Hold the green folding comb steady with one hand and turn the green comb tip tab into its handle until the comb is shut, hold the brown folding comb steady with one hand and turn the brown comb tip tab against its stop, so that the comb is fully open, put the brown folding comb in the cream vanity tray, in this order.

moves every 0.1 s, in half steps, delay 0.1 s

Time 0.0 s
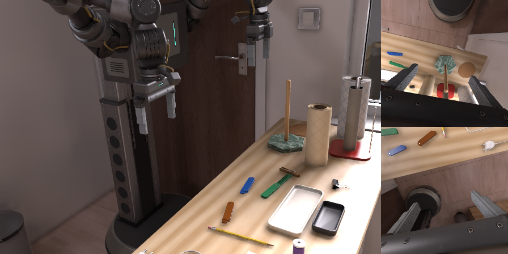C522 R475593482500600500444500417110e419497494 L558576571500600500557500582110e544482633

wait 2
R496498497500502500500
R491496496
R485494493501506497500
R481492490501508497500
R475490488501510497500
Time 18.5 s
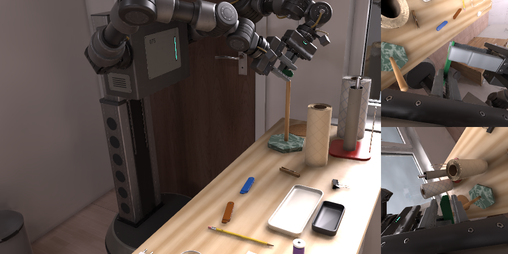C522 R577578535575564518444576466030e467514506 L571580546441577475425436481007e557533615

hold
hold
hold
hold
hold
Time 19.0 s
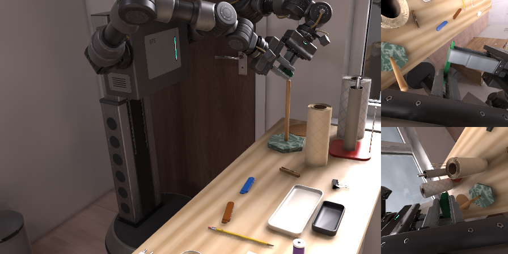C522 R577578536575564518444576466020e467514506 L571580546441577475425436481007e557533615

hold
hold
L498500501500500500527
hold
hold
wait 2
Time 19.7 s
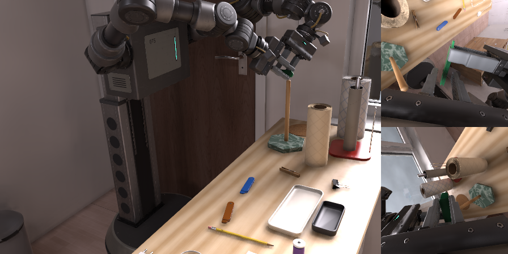C522 R577578535575564518444576466020e467514506 L571580546441577475425436481034e557533615

hold
R495508498
R480526493
R464544476503504505500
R451556456510512515500
R447566433518522529500
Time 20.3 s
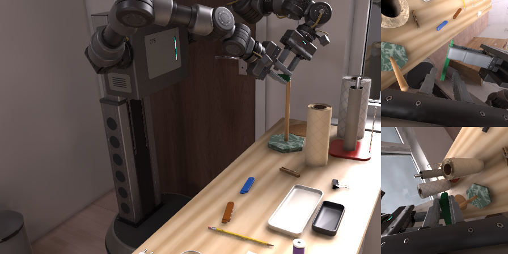C522 R573583534574564518443575467020e465516504 L571580547441577475425436481034e557533615

R448576417523534542500 L500500500
R453582405524544553500e511528492
R458584402523550554500e527544492
R461590403519554556500e544548501
R461592403515556553500e556548510
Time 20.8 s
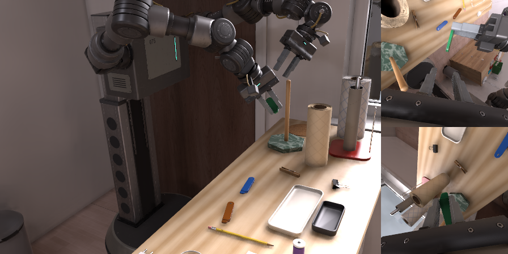C522 R561602513552584513415553502020e464523499 L571580547441577475425436481034e557533615

R462596407510556552500e567560518
R464598410504556548500e575572525
R468602417499554544500e583586534
R473604426496548539500e587596546
R476606440495540532500e587610555
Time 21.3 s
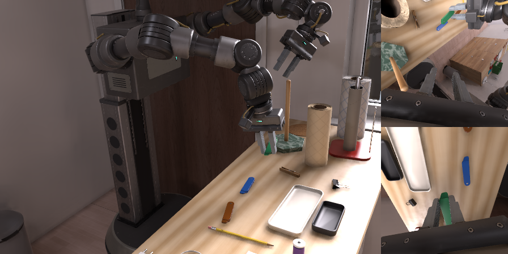C522 R551629488514599504415510552020e485545505 L571580546441577475425436481034e557533615

R485598460495528521500
R492588477495516512500
R496568489496506505500
R498550496 L498498501
R502532499
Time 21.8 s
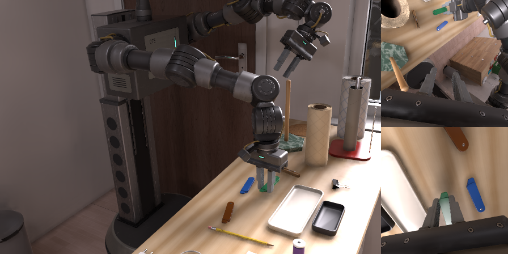C522 R547649480500600500425500566020e495563514 L571581546441577475425436481034e557533615

R503518501
hold
R500500500500500500514
R500498500500500500506
hold
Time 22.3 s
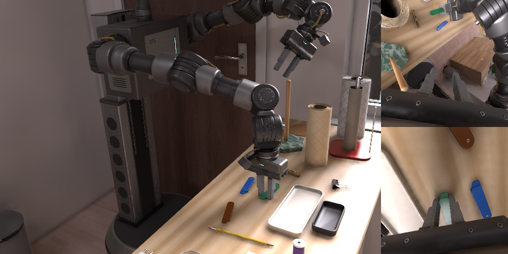C522 R548654480500600500425500566021e496566515 L571580546441577475425436481034e557533615

R500500500
hold
hold
R496468497500498500500
R488438491498496501500
R463424470493484499500
